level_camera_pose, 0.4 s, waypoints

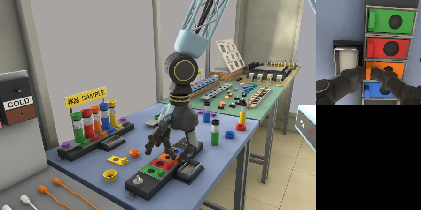R 47 372 625, -4 100 3, -81 -5 59, 7, tips 0 -16 176, 30 95 176, 0 14 178, -30 101 174. Base. Camera 426, -1 31 95, 100 4 0
R512593406496600503419495559007t500500500i500500500m500500500r500500500 B500500500

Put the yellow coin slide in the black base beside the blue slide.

R508587407498600505419495558029t500489500i500523486m500511500r500521485
